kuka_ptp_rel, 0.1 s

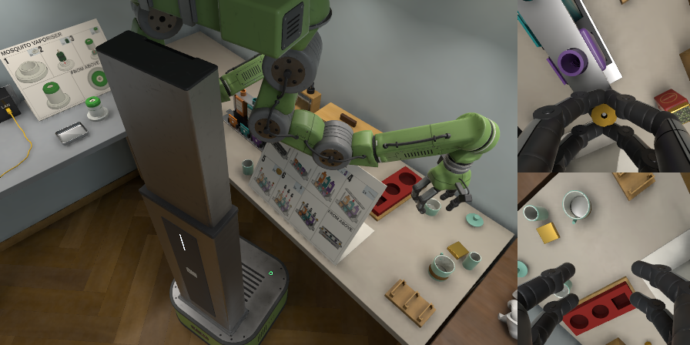R joints 69 -14 69 61 113 156 -86, 228 -579 236, 0 0 -100, -65 76 0, 56, tips 18 -36 146, 18 36 147, -18 36 147, -18 -36 146. L joints -32 -24 58 74 128 138 -66, 383 8 151, 0 0 -100, 70 -71 0, 0, tips 19 6 146, 18 -5 147, -18 -6 146, -18 5 146. Torso joints 832. Base. Camera -528 -537 1039, 54 38 -75, 57 -82 -1

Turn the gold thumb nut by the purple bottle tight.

R: GRIP(56.9)
L: PTP_REL {A1 0.07, A2 -0.62, A3 1.84, A4 -2.04, A5 0.63, A6 -0.79, A7 -10.99}
